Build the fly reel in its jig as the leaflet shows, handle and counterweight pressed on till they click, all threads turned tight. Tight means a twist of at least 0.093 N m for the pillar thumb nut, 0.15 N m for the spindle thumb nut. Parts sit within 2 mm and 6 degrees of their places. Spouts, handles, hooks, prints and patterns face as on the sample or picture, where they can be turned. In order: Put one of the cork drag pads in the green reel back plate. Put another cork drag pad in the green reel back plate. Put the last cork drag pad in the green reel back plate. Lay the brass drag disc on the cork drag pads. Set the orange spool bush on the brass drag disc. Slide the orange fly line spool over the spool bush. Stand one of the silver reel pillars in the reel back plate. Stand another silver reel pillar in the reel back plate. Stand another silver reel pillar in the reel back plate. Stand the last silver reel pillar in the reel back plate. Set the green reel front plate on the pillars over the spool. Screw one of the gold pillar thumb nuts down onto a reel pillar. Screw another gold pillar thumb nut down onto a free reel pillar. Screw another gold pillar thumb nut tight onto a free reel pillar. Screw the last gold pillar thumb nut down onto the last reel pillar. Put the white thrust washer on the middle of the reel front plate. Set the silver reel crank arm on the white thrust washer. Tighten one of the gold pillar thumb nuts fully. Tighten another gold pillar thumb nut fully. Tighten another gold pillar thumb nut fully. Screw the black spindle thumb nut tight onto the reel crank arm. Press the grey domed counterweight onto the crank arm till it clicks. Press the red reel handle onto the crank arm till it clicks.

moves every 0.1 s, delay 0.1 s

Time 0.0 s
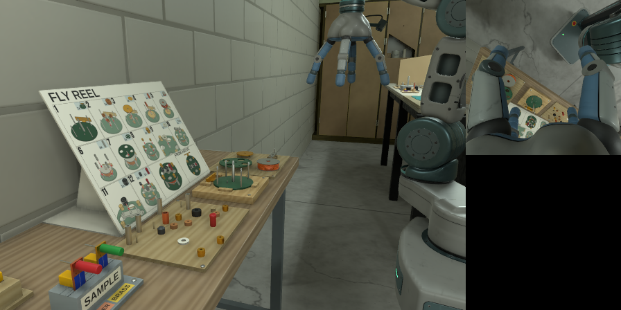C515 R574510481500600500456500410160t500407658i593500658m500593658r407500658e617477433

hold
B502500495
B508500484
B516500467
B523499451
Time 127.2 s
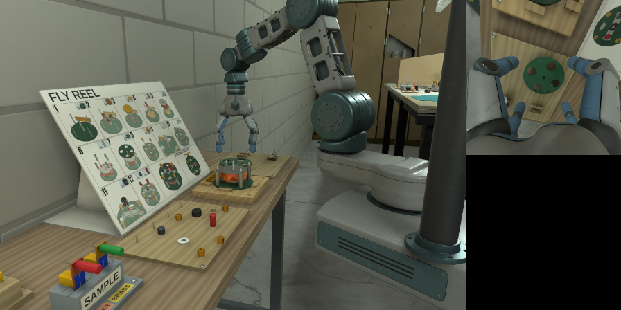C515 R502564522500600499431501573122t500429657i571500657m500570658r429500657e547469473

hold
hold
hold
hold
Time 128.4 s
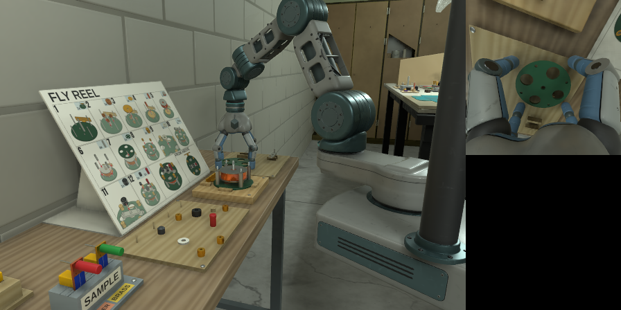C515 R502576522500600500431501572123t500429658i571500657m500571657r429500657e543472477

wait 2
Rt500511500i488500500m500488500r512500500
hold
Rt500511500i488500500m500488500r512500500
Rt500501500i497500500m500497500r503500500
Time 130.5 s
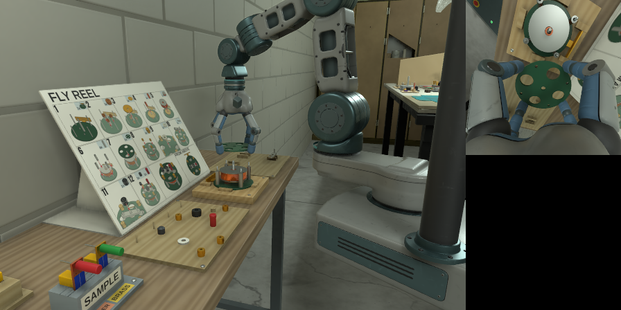C515 R501557491500600501423499564101t500440657i560500657m500560658r439500658e555463453

R499500450499494500500
R499500459499495500500
R499500472
R499500485499498500500
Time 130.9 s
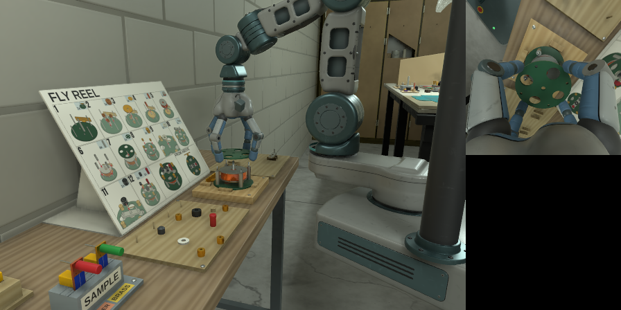C515 R500557474500600500419500558101t500440657i560500657m500560658r439500658e560463445

R500500494500499500500
hold
hold
R500507500499500500500
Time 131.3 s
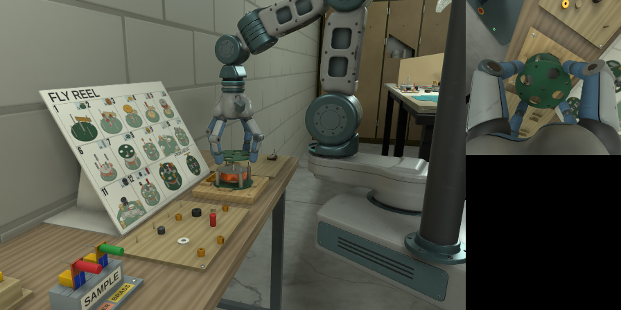C515 R500557472500600501418500558101t500440657i560500657m500560658r439500658e560463444

R500515500
R500516501
R500512501
R501506500
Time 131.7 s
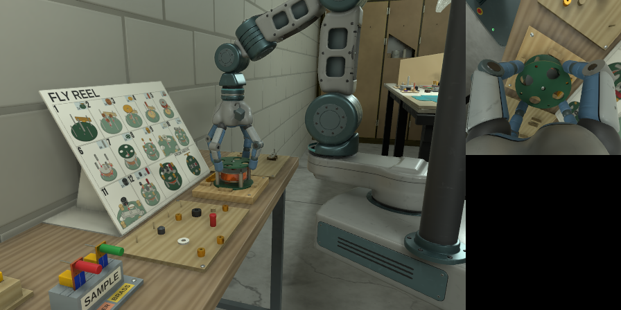C515 R500563472500600500418500558101t500440657i560500657m500560658r439500658e557463445

hold
hold
hold
R500503500
R500505500
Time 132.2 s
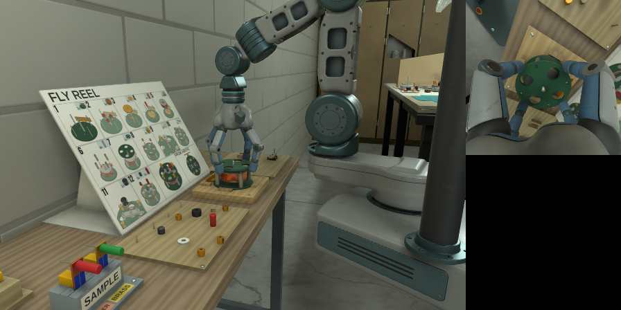C515 R500563472500600500418500558101t500440657i560500657m500560658r439500658e557463446

R500506500
R500505500
R500503500
hold
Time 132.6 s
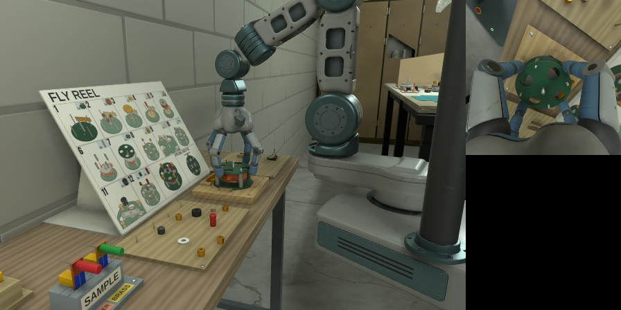C515 R500566472500600500418500558101t500440657i560500657m500560658r439500658e556463446

hold
Rt500510499i484500498m500483498r517500498
Rt500501500i501500500m500501500r501500500
Rt500498500i502500500m500502500r498500500
Rt500496500i504500500m500504500r496500500
Rt500493500i506500500m500506500r494500500
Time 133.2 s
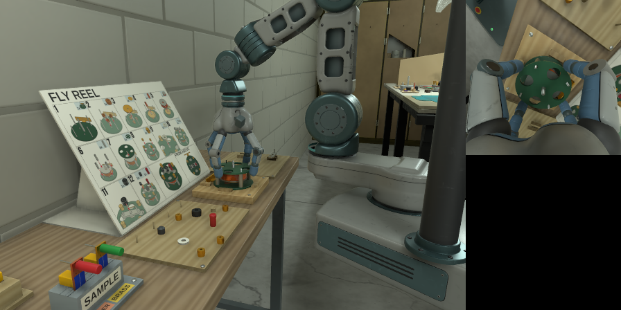C515 R500566472500600500418500558107t500437657i563500657m500563658r437500657e556463446

Ri506500500m500506500r494500500
Rt500497500i504500500m500503500r497500500
hold
R500496500
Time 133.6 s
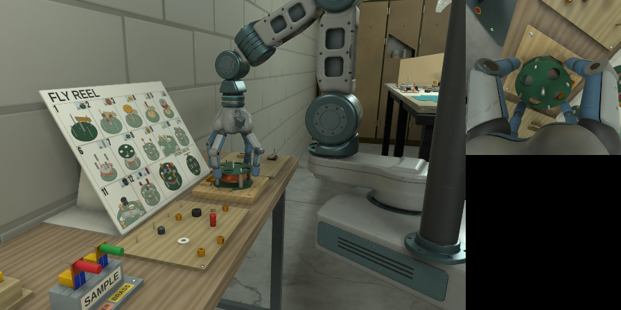C515 R500566472500600500418500558117t500432657i568500657m500568658r432500658e556463446

R500490500
R500484500
R500482500
R500486500
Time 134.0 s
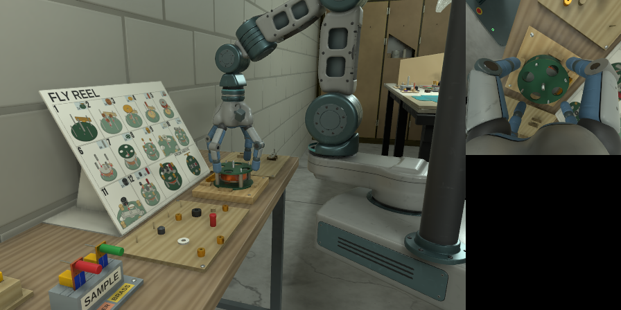C515 R500560472500600500418500558117t500432657i568500657m500568658r432500658e559463445

R500493500
R500498500
hold
hold
R500495496500498500500t500513500i488500500m500488500r512500500
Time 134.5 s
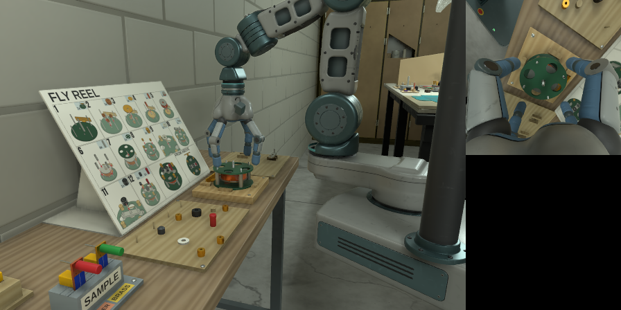C515 R500558472500600500418500558117t500432657i568500657m500568658r432500658e560463444

R499490490500495500500
R498492476500490500500t500512500i488500500m500488500r512500500
R497496463500485500500t500512500i488500500m500488500r512500500
R497499456500482499500t500512500i488500500m500488500r512500500
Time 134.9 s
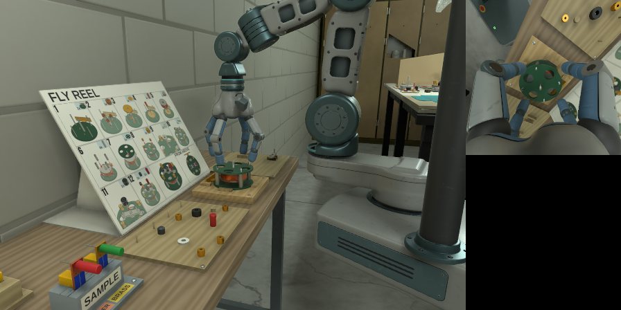C515 R499555463500600500411500546089t500447657i555500658m500555658r445500658e563464441

R497500455500481500500t500512500i488500500m500488500r512500500
R497500455500481500500t500512500i488500500m500488500r512500500
R497500455500481500500t500512500i488500500m500487500r512500500
R497500454499481500500t500512500i488500500m500487500r513500500
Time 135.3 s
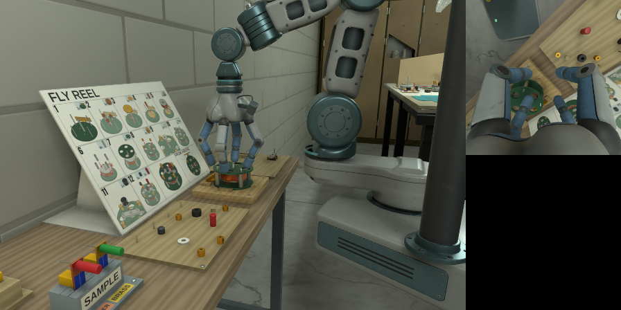C515 R498555446500600501403500523063t500461657i542500658m500542658r458500658e565464438

R497500455499481500500t500512500i488500500m500487500r513500500
R497500455500481500500t500512500i487500500m500487500r513500500
R497500455500481500500t500505500i488500500m500489500r511500500
R496501455499481500500t500505500i494500500m500494500r506500500
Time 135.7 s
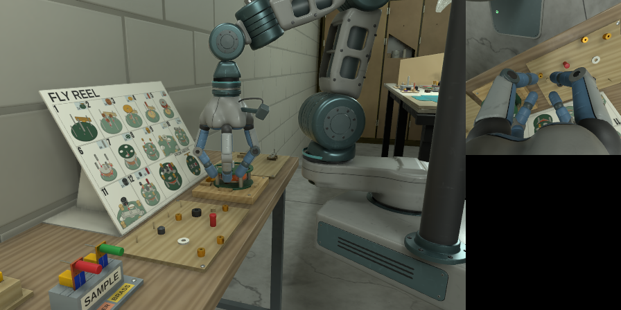C515 R496555424500600501400500491030t500476658i526500658m500525658r474500658e563464435

R496502456499481500500t500501500i499500499m500498499r502500499
R497506456499482500500t500507498i493500497m500492497r508500497
R497510457500482500500t500501500i499500500m500498500r501500500
R498515463500484500500t500504498i492500497m500492497r508500497
